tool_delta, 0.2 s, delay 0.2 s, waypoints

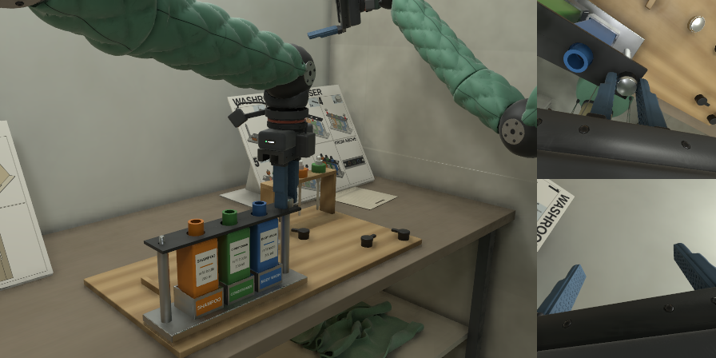R 100 -23 1393, -96 25 -9, -19 -88 -43, 110. L 30 283 868, 0 100 0, 48 0 88, 26. Base. Camera 444, 0 28 96, 100 0 0

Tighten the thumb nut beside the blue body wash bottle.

R500500500500500500500 L500500500500500499515 B500500500
